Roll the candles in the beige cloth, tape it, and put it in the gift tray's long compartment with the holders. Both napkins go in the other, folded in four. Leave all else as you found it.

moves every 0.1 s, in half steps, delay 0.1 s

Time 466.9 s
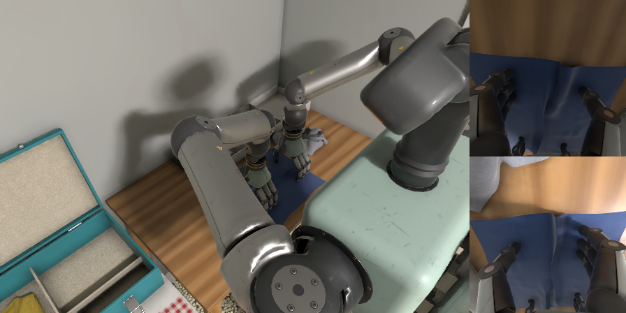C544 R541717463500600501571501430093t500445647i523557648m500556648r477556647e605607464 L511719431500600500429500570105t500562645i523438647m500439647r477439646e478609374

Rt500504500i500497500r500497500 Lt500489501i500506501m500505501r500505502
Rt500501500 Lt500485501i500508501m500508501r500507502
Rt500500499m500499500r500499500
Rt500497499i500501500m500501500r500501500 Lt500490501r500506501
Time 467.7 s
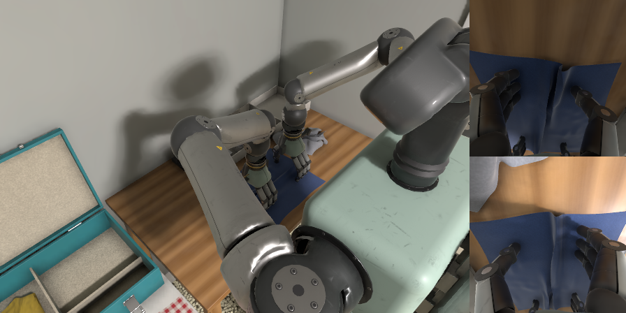C544 R541718463500600500571500430093t500444645i523555647m500555647r477555647e604608464 L511718431500600500429499570082t500547646i523447648m500448647r477446647e478609374

Rt500501500i500499500m500498500r500499500 Lt500497500
Ri500498500r500498500 Lt500500499i500502500r500503500
Rt500503500r500497500 Li500503500
Rt500502500i500499500r500499500 Lm500502500r500503500
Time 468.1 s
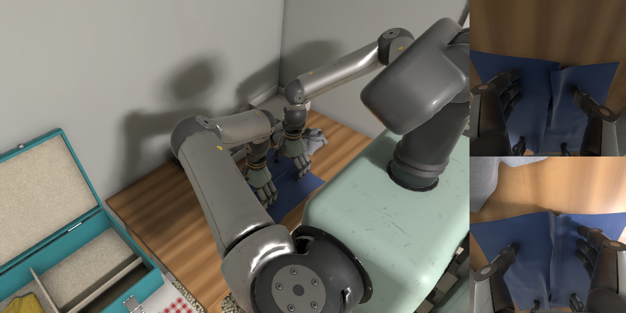C544 R541718463500600500571500430093t500444645i523555647m500554646r477555646e604608464 L511718431500600500429500570078t500545646i523449647m500450647r477448647e478609374

Rt500507501i500497501m500496501r500496501 Lt500501500
Rt500512501i500494501m500493501r500494501 Lt500502500i500501500r500502500
Rt500515501i500492501m500492501r500492501 Lt500501500i500502500r500502500
Rt500513500m500493500 Lt500499500m500502500
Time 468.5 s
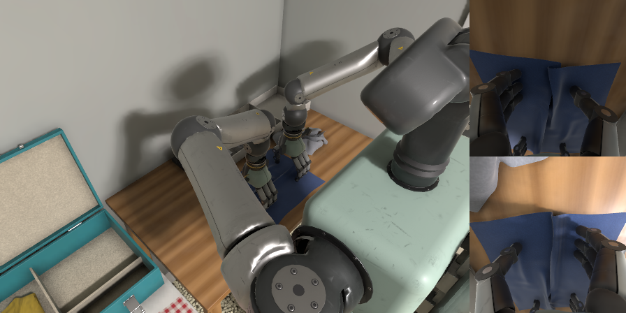C544 R541717463500600500571500430084t500449645i523552647m500551647r477551647e604608464 L511718431500600500429500570078t500546645i523450647m500450647r477449647e478609374

Rt500510500i500495500m500494500r500494500 Lt500497500i500503500m500503500r500503500
Rt500508500i500495500m500495500r500495500 Lt500493500i500505500m500505500r500505500
Rt500507500i500494500m500495500r500494500 Lt500489499i500507500m500507500r500507500
Rt500508499i500494500m500494500r500494500 Lt500490499i500507500m500507500r500507500
